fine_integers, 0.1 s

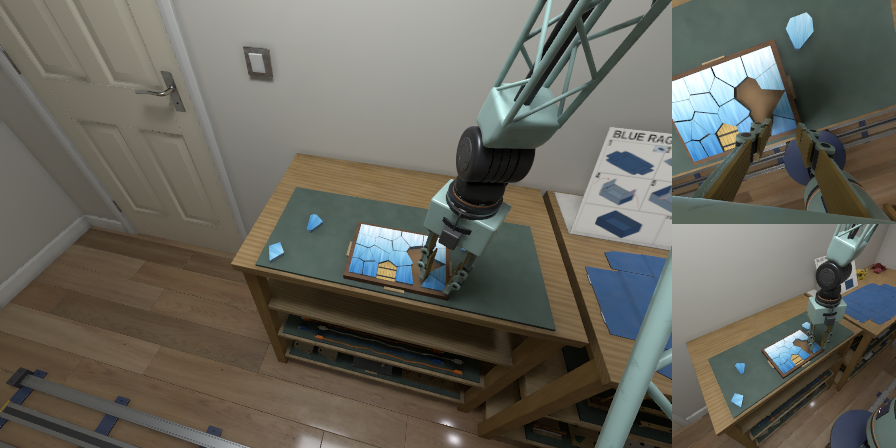R 499 93 69, 0 0 -100, -45 -89 0, 50. Camera 57 229 674, 66 17 -73, 25 -97 0
49937,9300,6920,30559,-7202,61,5005

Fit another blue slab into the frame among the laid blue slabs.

50035,12146,8520,29905,-9521,-7,5002
